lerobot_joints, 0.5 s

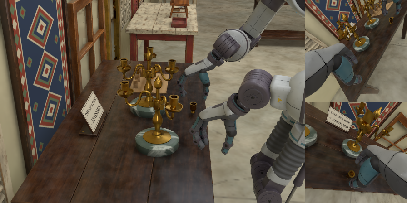R joints 29 39 -65 136 -6 -101 81, 389 -74 87, 0 0 -100, 97 -23 0, 70, tips 22 13 154, 29 103 155, 6 104 155. L joints -42 48 32 136 62 -53 -15, 311 407 137, -1 0 -100, -88 47 1, 50, tips 21 -23 153, 30 -93 154, 6 -93 154. Torso joints 548. Camera 371 1400 741, 12 -90 -43, -99 -14 1
{"right_j1.pos": 28.6, "right_j2.pos": 38.8, "right_j3.pos": -65.2, "right_j4.pos": 136.3, "right_j5.pos": -5.8, "right_j6.pos": -101.3, "right_j7.pos": 81.2, "right_grip.pos": 59, "right_thumb_x.pos": 21.8, "right_thumb_y.pos": 12.7, "right_thumb_z.pos": 153.7, "right_index_x.pos": 29.4, "right_index_y.pos": 102.8, "right_index_z.pos": 154.6, "right_middle_x.pos": 5.7, "right_middle_y.pos": 103.7, "right_middle_z.pos": 154.9, "left_j1.pos": -41.9, "left_j2.pos": 47.5, "left_j3.pos": 32.0, "left_j4.pos": 135.9, "left_j5.pos": 62.1, "left_j6.pos": -53.2, "left_j7.pos": -14.7, "left_grip.pos": 42, "left_thumb_x.pos": 21.1, "left_thumb_y.pos": -23.0, "left_thumb_z.pos": 153.3, "left_index_x.pos": 30.0, "left_index_y.pos": -93.0, "left_index_z.pos": 154.3, "left_middle_x.pos": 5.8, "left_middle_y.pos": -93.3, "left_middle_z.pos": 154.3, "t1.pos": 547.6}

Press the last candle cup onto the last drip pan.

{"right_j1.pos": 27.6, "right_j2.pos": 39.6, "right_j3.pos": -66.9, "right_j4.pos": 133.5, "right_j5.pos": -7.4, "right_j6.pos": -97.7, "right_j7.pos": 82.9, "right_grip.pos": 50, "right_thumb_x.pos": 21.8, "right_thumb_y.pos": 17.7, "right_thumb_z.pos": 153.7, "right_index_x.pos": 29.4, "right_index_y.pos": 96.6, "right_index_z.pos": 154.6, "right_middle_x.pos": 5.8, "right_middle_y.pos": 96.4, "right_middle_z.pos": 154.9, "left_j1.pos": -41.9, "left_j2.pos": 47.5, "left_j3.pos": 32.0, "left_j4.pos": 135.9, "left_j5.pos": 62.1, "left_j6.pos": -53.2, "left_j7.pos": -14.8, "left_grip.pos": 42, "left_thumb_x.pos": 21.2, "left_thumb_y.pos": -23.5, "left_thumb_z.pos": 153.3, "left_index_x.pos": 30.0, "left_index_y.pos": -92.4, "left_index_z.pos": 154.5, "left_middle_x.pos": 5.8, "left_middle_y.pos": -93.7, "left_middle_z.pos": 154.9, "t1.pos": 547.6}
